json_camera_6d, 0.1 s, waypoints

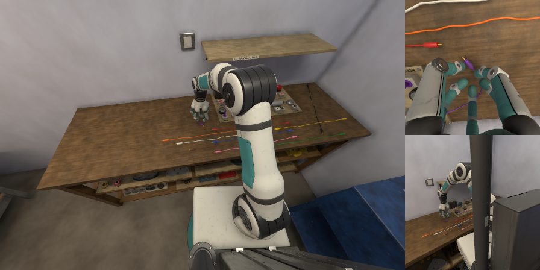R -15 -118 884, -2 56 83, -64 -64 42, 38, tips 0 -37 147, 18 -5 146, 13 18 147, -13 18 146, -17 -6 146. Base. Camera 723, 0 -58 -81
{"arm": {"position": [-0.015, -0.118, 0.884], "rotation": [-0.765, 0.525, -0.374, -0.644, -0.641, 0.418], "gripper": 0.038, "thumb": [0.000, -0.037, 0.147], "index": [0.018, -0.005, 0.146], "middle": [0.013, 0.018, 0.147], "ring": [-0.013, 0.018, 0.146], "little": [-0.017, -0.006, 0.146]}, "base": [0.000, 0.000, 0.000]}

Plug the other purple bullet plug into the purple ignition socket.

{"arm": {"position": [-0.012, -0.100, 0.909], "rotation": [-0.766, 0.524, -0.373, -0.643, -0.642, 0.419], "gripper": 0.038, "thumb": [0.000, -0.036, 0.147], "index": [0.017, -0.006, 0.147], "middle": [0.013, 0.018, 0.146], "ring": [-0.013, 0.018, 0.146], "little": [-0.017, -0.006, 0.146]}, "base": [0.000, 0.000, 0.000]}
